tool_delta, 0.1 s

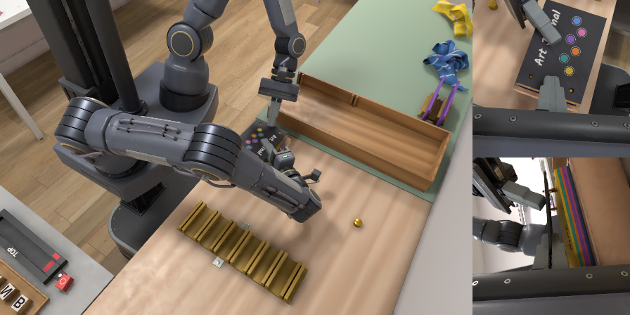R 84 755 616, -37 8 93, -8 99 -12, 2. L 107 745 693, -21 77 -61, -95 0 32, 0. Base. Camera 849, 0 80 60, 100 0 0

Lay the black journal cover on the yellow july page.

R501503501499500501498 L500500507500500500501 B500500500
